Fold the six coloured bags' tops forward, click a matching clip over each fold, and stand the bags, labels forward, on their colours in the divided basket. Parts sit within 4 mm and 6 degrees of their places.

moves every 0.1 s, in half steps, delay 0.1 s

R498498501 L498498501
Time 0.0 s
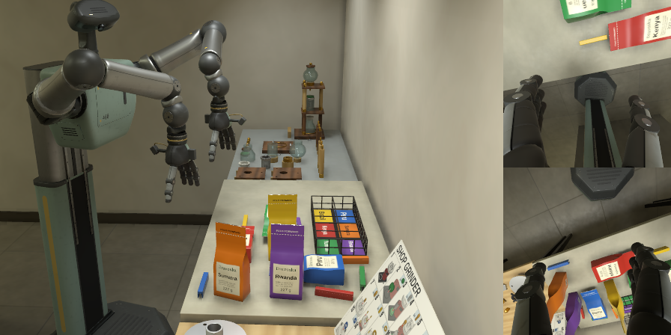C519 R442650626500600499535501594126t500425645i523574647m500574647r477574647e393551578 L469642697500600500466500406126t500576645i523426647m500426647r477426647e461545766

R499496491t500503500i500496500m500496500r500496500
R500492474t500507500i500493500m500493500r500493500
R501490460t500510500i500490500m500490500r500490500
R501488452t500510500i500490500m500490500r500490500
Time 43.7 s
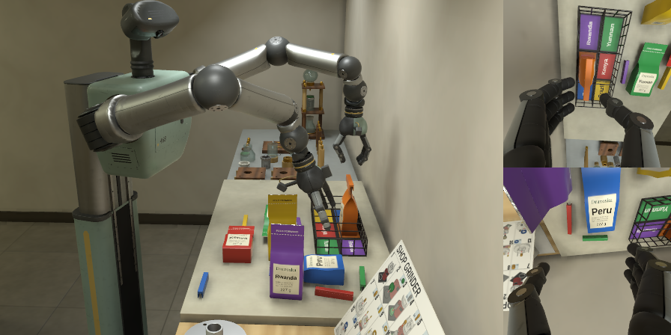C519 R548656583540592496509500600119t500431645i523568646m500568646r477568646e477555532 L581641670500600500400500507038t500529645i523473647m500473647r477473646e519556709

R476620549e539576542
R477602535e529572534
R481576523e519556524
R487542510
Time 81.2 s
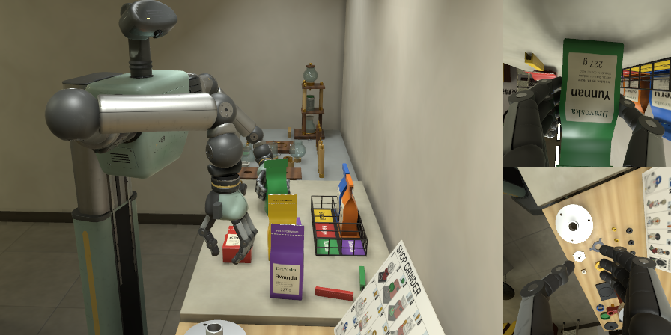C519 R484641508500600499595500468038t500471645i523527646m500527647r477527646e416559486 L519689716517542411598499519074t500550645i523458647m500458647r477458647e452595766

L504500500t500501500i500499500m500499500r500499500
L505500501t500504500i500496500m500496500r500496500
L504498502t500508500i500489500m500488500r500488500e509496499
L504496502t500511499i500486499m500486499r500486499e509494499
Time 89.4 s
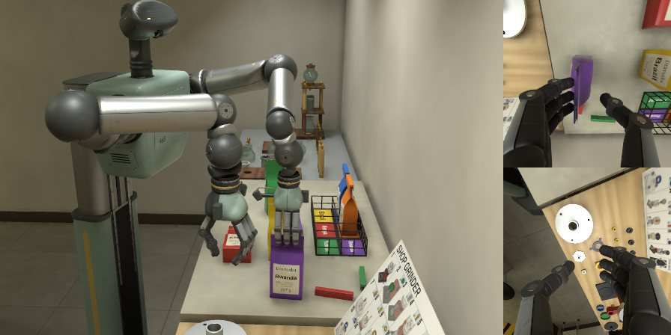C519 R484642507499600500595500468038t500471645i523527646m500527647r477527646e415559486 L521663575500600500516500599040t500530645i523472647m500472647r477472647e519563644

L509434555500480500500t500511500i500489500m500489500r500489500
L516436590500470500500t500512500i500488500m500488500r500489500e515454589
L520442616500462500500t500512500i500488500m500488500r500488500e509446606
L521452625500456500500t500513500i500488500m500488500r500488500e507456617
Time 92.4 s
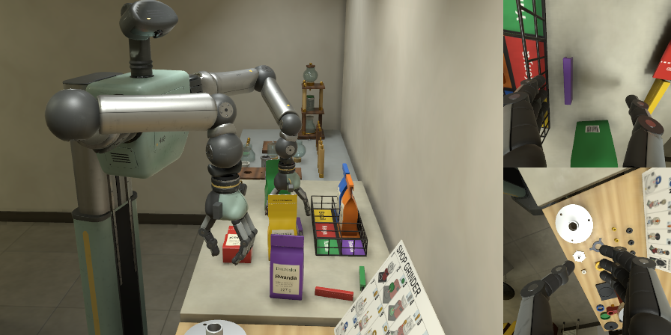C519 R484641507499600499595500468038t500471645i523527646m500527647r477527646e415559486 L528691677503600501400503499124t500571645i523430646m500430646r477430646e507584739

hold
hold
L498498501
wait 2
L497520499497500499500t500496500i500504500m500504500r500504500
L497542499t500493500i500507500m500507500r500508500
L498552501t500490500i500510500m500510500r500510500
L498546501500502500500t500490500i500510500m500510500r500510500e507530491
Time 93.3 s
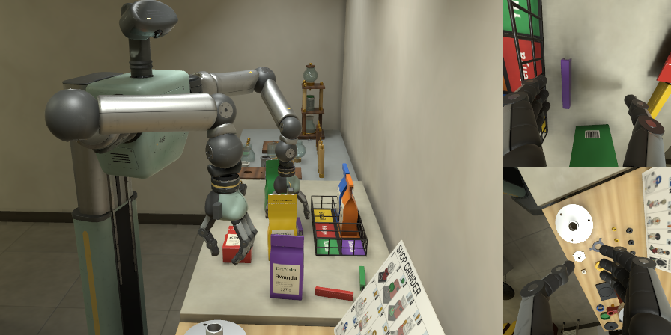C519 R483641507500600500595500468038t500471645i523527646m500527647r477527646e415559486 L528696677503600500400503499116t500568645i523434647m500434647r477434647e508586738

L498534501i500511500m500511500r500511500e502528496
L498522501t500494499i500511500m500511500r500511500
L497510499t500494499i500512500m500511500r500512500
Lt500493499i500511500m500511500r500511500
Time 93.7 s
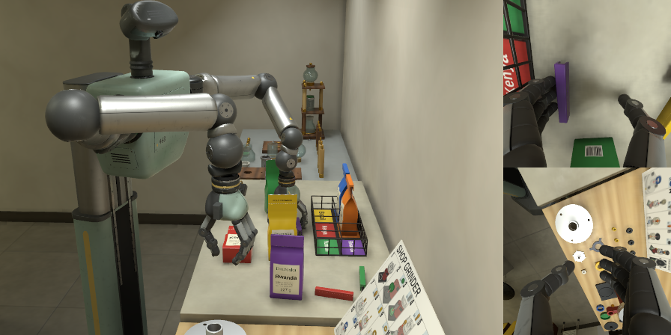C519 R484641507499600499595500468038t500471645i523527646m500527647r477527646e415559486 L528704677502600500400502500094t500558645i523447647m500447647r477447646e509591737

Lt500493500i500512500m500512500r500512500
Lt500492500i500512500m500512500r500512500
Lt500491500i500512500m500512500r500512500
Lt500490500i500512500m500512500r500512500
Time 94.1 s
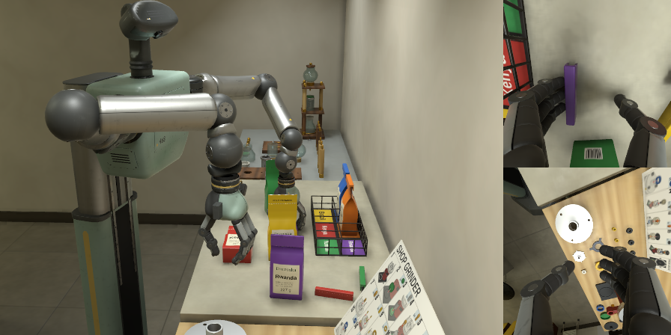C519 R484641507500600500595500468038t500471645i523527646m500527647r477527646e415559486 L528704677502600500400502500073t500551645i523461647m500461647r477461646e509591737

Lt500490500i500512500m500512500r500512500
Lt500490500i500512500m500512500r500512500
Lt500489500i500512500m500512500r500512500
Lt500488500i500512500m500512500r500512500
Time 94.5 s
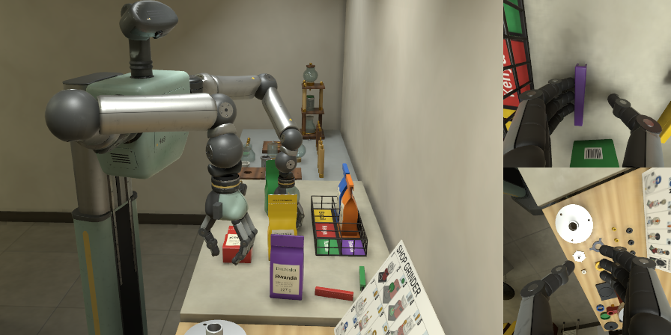C519 R484641507499600499595500468038t500471645i523527646m500527647r477527646e415559486 L528704677503600500400503500048t500540645i523475647m500475647r477475647e509591737

Lt500488500i500511500m500512500r500511500
Lt500488500i500505500m500506500r500505500
Lt500488500i500505500m500505500r500504500
Lt500488500
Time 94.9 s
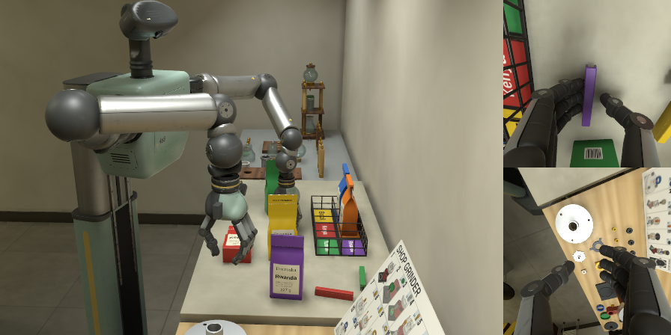C519 R484641507499600499595500468038t500471645i523527646m500527647r477527646e415559486 L528704677503600500400503500023t500528645i523487647m500487647r477487647e509591737

Lt500488500r500502500
Lt500491497i500506498m500506498r500506498
Lt500480490i500514494m500515494r500514494
Lt500472483i500519491m500520491r500520491
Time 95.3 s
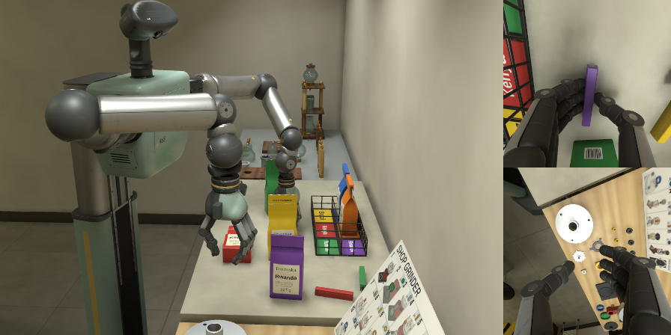C519 R484641507499600499595500468038t500471645i523527646m500527647r477527646e415559486 L528704677503600500400503500012t500518646i523489647m500489647r477488647e509591737

Lt500475486i500516493m500517492r500516493
Li500516493m500517492r500516493
L500492500t500474486
L499464494500506500500t500472486i500517493m500518492r500517493
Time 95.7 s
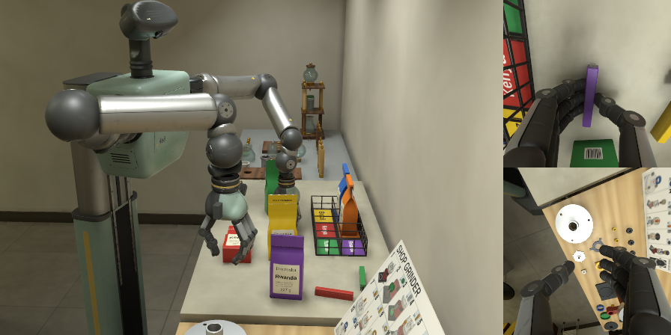C519 R484641507499600499595500468038t500471645i523527646m500527647r477527646e415559486 L528704677503600500400503500009t500517644i523491646m500491647r477491646e509591737

L500432484500516500500t500471484i500518492m500519491r500518492
L502402464498528501500
Re504502500 L506384448498536501500t500472485i500517492m500518492r500517492e519450477
L507378438500542500500e528440465
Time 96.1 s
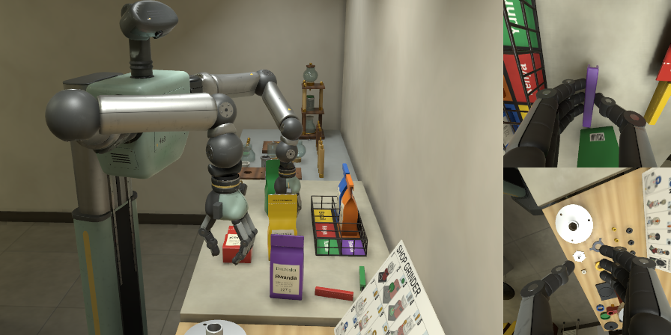C519 R484641508499600499595500468038t500471645i523527646m500527647r477527646e415559486 L528691673502600499401503511009t500517644i523491647m500491647r477491646e508587737

L507380433500546500500e529434455
L505382427498550501500t500473486r500516493e526406442
L503384424498552501500e521390429
L503394415500554500500e519400426
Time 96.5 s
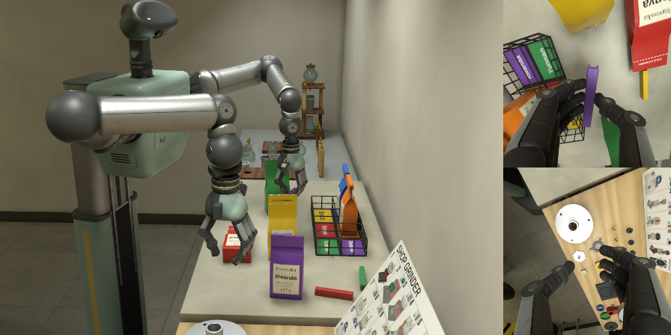C519 R484642507499600499595500468038t500471645i523527646m500527647r477527646e415559486 L530665658502600497410503544009t500518644i523491647m500491647r477491646e514571729

L503408403497558499500t500474487i500516493m500517492e519424414
L498430387497562499500e523444402
L494454376497562499500t500475487e527460389
L487480368497560499500e526476380
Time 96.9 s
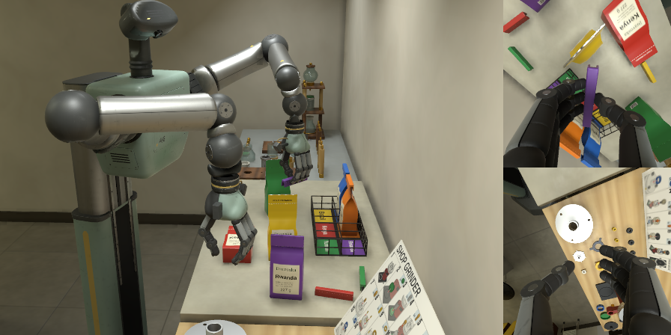C519 R483641507500600499595500468038t500471645i523527646m500527647r477527646e415559486 L531646638501600495437504578009t500518644i523491647m500491647r477491647e518553711

L481498367496556498500e521488376
L477508367496552498500e515498372
L475512368496548498500e506502378
L473516369495546496500e497508374
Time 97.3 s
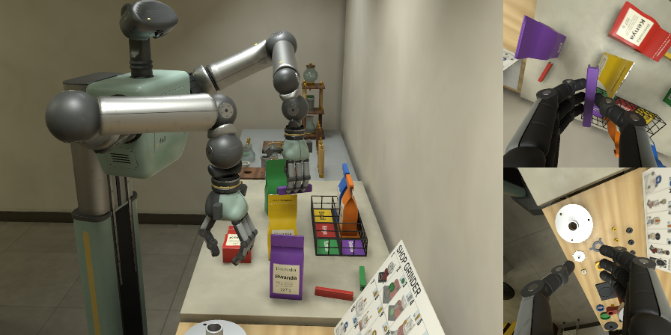C519 R484642507499600499595500468038t500471645i523527646m500527647r477527646e415559486 L527644608499600494475506597009t500518644i523492647m500491647r477491646e522549684

L473518372495542496500
L472518370496536498500
L473518376496530498500
L476518398496520498500
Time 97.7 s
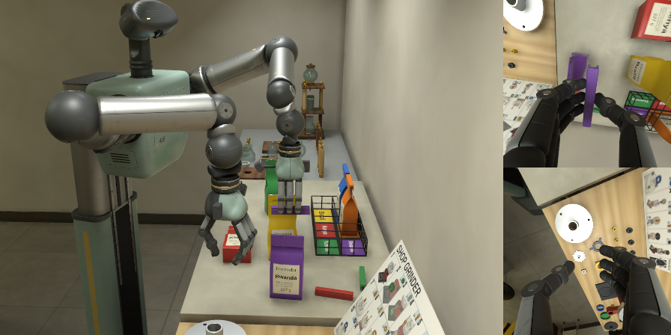C519 R483642507500600499595500468038t500471645i523527646m500527647r477527646e415559486 L522648579499600492507508599009t500518644i523492647m500491647r477491646e520552656

L481518425
L491510461
hold
hold
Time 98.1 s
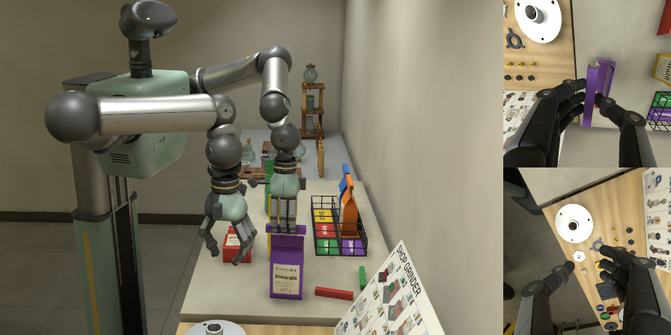C519 R483642507500600500595500468038t500471645i523527646m500527647r477527646e415559486 L518652561499600492516509598009t500518644i523492647m500491647r477491646e515556640

hold
hold
hold
hold
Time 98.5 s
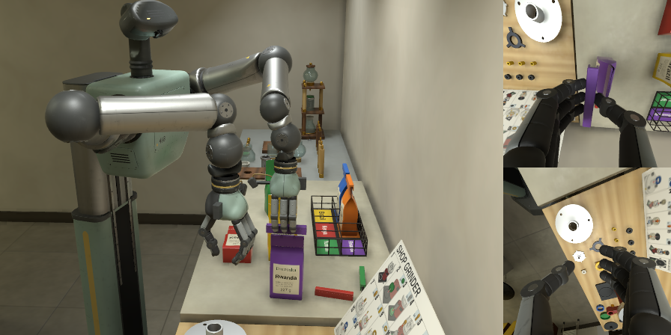C519 R484641507500600500595500468038t500471645i523527646m500527647r477527646e415559486 L518652562499600491515509598009t500518644i523492647m500491647r477491646e515556640

hold
L499498505
hold
hold
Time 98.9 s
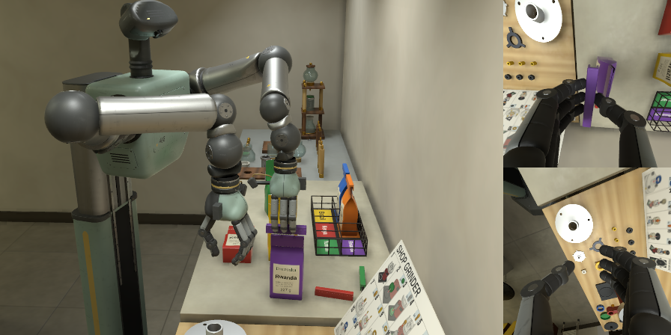C519 R483642507500600500595500468038t500471645i523527646m500527647r477527646e415559486 L518652562499600491515509598009t500518644i523492647m500491647r477491646e515556640

hold
Lt500475488
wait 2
L501500518
L503504533501500502500
L505510539
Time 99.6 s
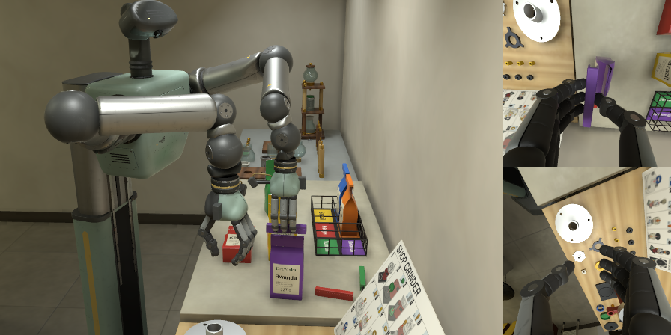C519 R483642507500600500595500468038t500471645i523527646m500527647r477527646e415559486 L518652564499600491515509598009t500518644i523492647m500491647r477491646e515556641

L504516537
L502516527
L502514515
L500514507
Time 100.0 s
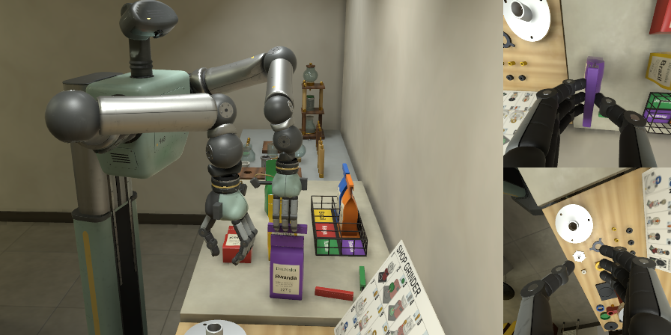C519 R484641507500600500595500468038t500471645i523527646m500527647r477527646e415559486 L520656570498600491515509598009t500518644i523492647m500491647r477491646e519558647

L498516504
L499520503
L499520503
L499520503
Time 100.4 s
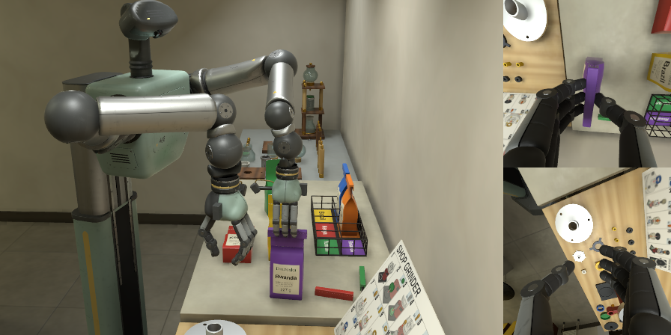C519 R483642507500600500595500468038t500471645i523527646m500527647r477527646e415559486 L520660570498600492515509598009t500518644i523492647m500491647r477491646e519560647

L497520502
L497516502
L498518504
Lt500474487i500515493m500516493
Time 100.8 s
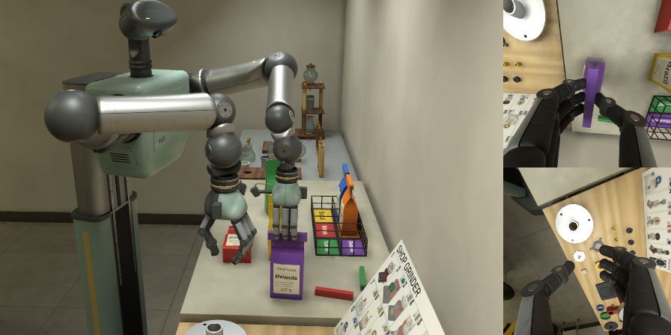C519 R483641507500600499595500468038t500471645i523527646m500527647r477527646e415559486 L520662570498600491515509598009t500518644i523492646m500492646r477491646e520562646

L498518504
hold
L498518504t500472486i500516493m500517493r500516493
Lt500471485i500517492m500517492r500517492
L498520504m500518492
L498524504
L498524504e498510489
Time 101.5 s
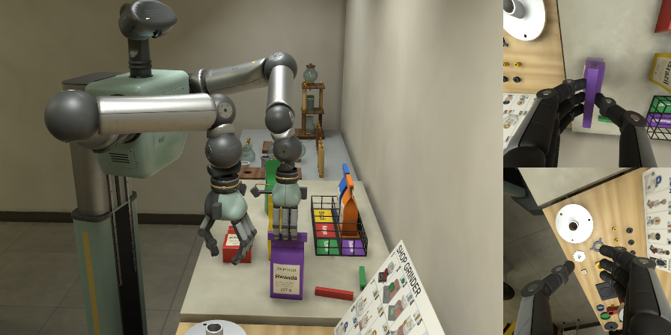C519 R483641507500600500595500468038t500471645i523527646m500527647r477527646e415559486 L520662570498600491515509598008t500518644i523492646m500492646r477492646e520562646

Lt500471484
hold
Lt500470484i500518492r500518492
Lt500468482i500518491m500519491r500519491
Lt500466480i500519490m500520490
L499518505i500520490r500520490
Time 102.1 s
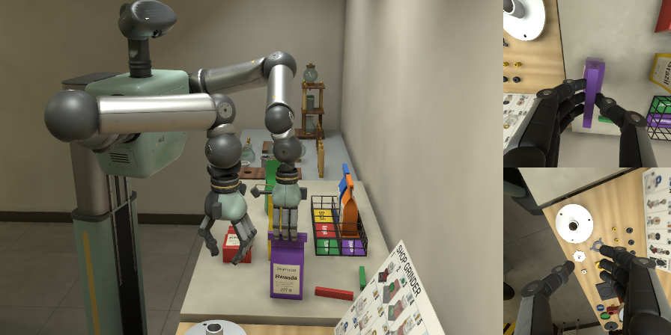C519 R483641507500600500595500468038t500471645i523527646m500527647r477527646e416559486 L520662570498600491515509598008t500518643i523492646m500492646r477492646e519561646

L504494511500504500500t500465480m500521490
L513468522500510500500t500465479r500521490
L534450545500522500500
L553444573502534499500
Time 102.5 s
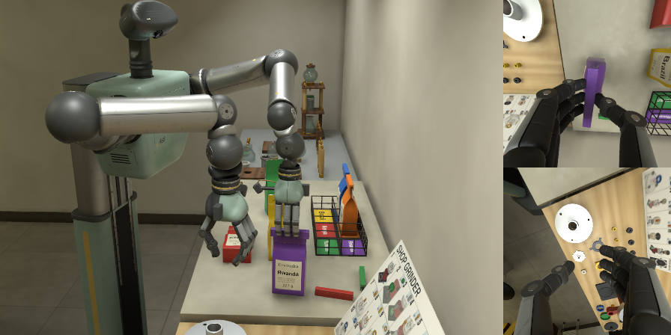C519 R484642507499600500595501468038t500471645i523527646m500527647r477527646e415559486 L522659573498600491521509597008t500518643i523492646m500492647r477492646e520560648

L568446595502546499500t500466480r500521490e502452566
L577446603503554501500e497450569
L580446604501562502500e491452563
L578450600501568502500t500467481i500520490m500520490r500520490e488456554
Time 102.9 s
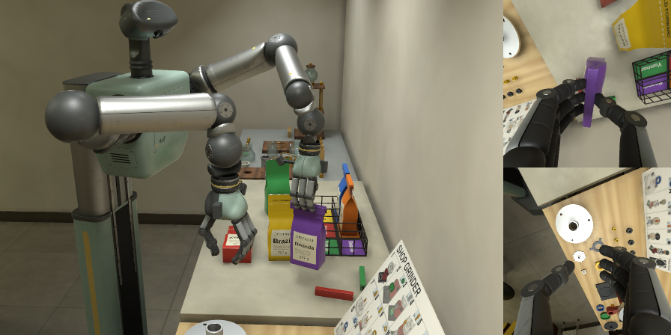C519 R483641507500600500595500468038t500471645i523527646m500527647r477527646e415559486 L537647593495600494554508584008t500518643i523492646m500492647r477492647e521549664

L575460599501574502500e490470541
L578472605501578502500t500468482i500519491e501496541
L581486605499572503500e513522537
L585496608499566503500e512522523
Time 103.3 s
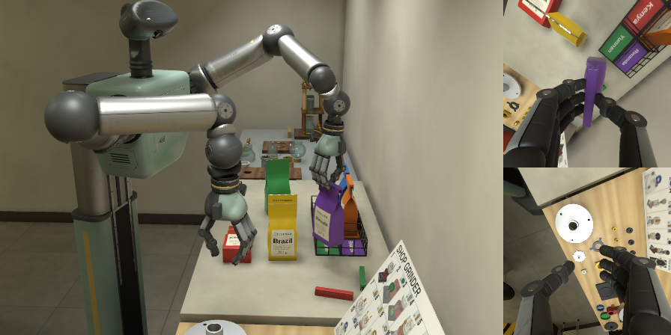C519 R483642507500600500595500468038t500471645i523527646m500527647r477527646e415559486 L554640614491600497589510545008t500518643i523492646m500492647r477492647e519543676

L586502609499560503500e512520512
L583502604498554501500e511518498
L565508582498542501500e510522489
L547512560498530501500t500469483r500519490e512528486
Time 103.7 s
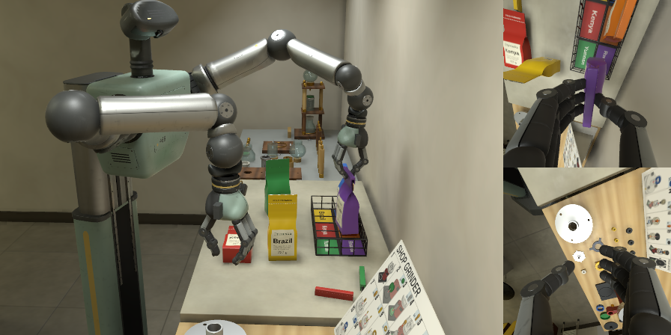C519 R484642507499600500595500468038t500471645i523527646m500527647r477527646e415559486 L573641637487599500599513504008t500518643i523492646m500492647r477492647e521547681

L524508532500516500500e511522487
hold
hold
hold
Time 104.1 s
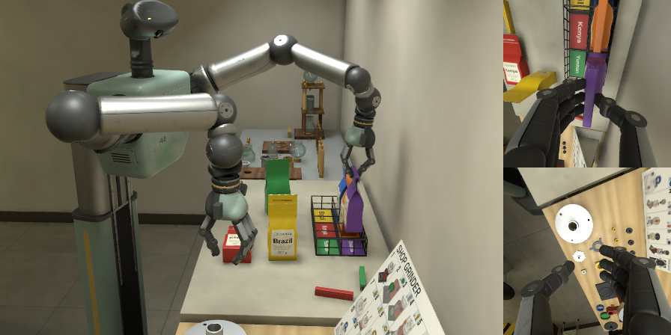C519 R484641507499600500595500468038t500471645i523527646m500527647r477527646e415559486 L578643642487599501599513494008t500518643i523492647m500492647r477492647e523551680

hold
hold
hold
hold
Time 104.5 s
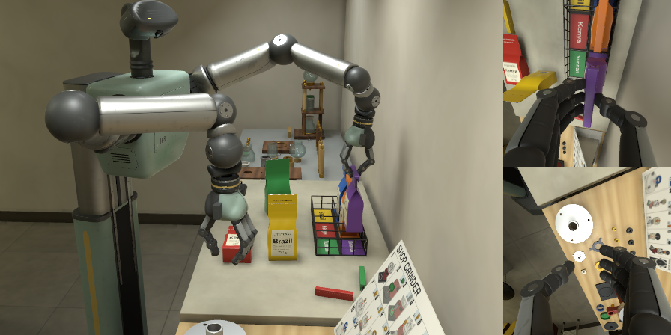C519 R484641507500600500595500468038t500471645i523527646m500527647r477527646e415559486 L578643642487599501599513494008t500518643i523492647m500492647r477492647e523551680

hold
hold
hold
hold
L498512504
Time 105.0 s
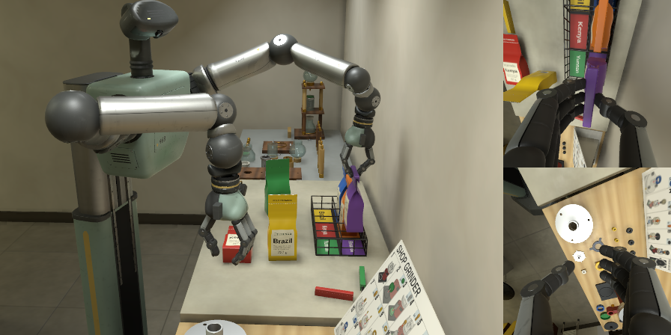C519 R484641507500600500595500468038t500471645i523527646m500527647r477527646e415559486 L578643642487599501599513494008t500518643i523492647m500492647r477492647e523551680

L497530502
L497548502500502500500
L497556502
L497554502e515546502
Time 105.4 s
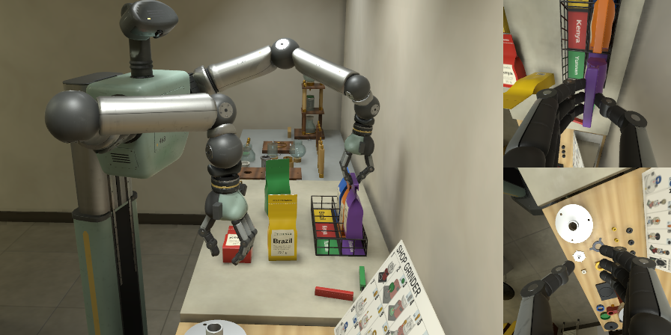C519 R484641507500600500595500468038t500471645i523527646m500527647r477527646e415559486 L578650642487599501599513494008t500518643i523492647m500492647r477492647e524554680

L497548502497500499500
L498534504
L499520503
L498508501
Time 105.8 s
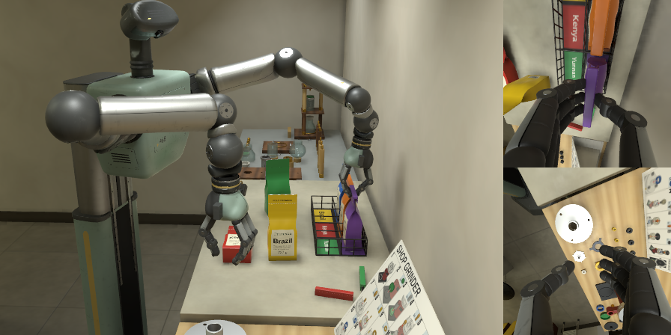C519 R484641507499600500595500468038t500471645i523527646m500527647r477527646e415559486 L578660642487599500599513493008t500518643i523492647m500492647r477492647e527562682

hold
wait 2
L497500502t500476489i500515493m500515493r500515493
L498500501t500491497i500505498m500505498r500505498
Lt500501500i500499500m500499500r500499500
